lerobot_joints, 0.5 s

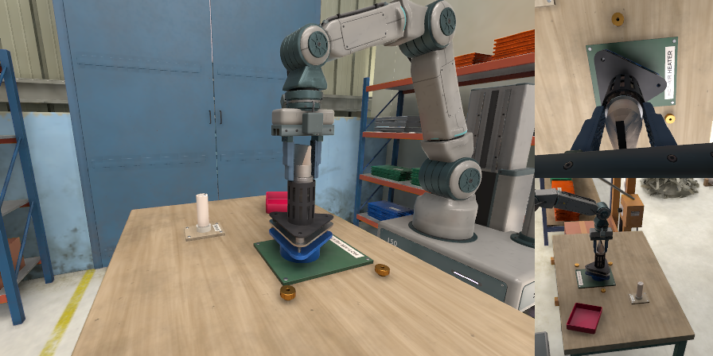R joints 11 16 14 95 -4 70 -84, 540 4 180, 0 0 -100, -100 4 0, 44. Torso joints 404. Camera 797 420 270, -39 -90 -20, -91 40 0
{"j1.pos": 11.0, "j2.pos": 16.0, "j3.pos": 14.2, "j4.pos": 94.8, "j5.pos": -4.1, "j6.pos": 69.9, "j7.pos": -83.8, "grip.pos": 40, "t1.pos": 403.7}

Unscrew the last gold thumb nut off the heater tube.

{"j1.pos": 10.9, "j2.pos": 14.0, "j3.pos": 14.4, "j4.pos": 83.9, "j5.pos": -3.5, "j6.pos": 82.4, "j7.pos": -84.3, "grip.pos": 27, "t1.pos": 404.1}
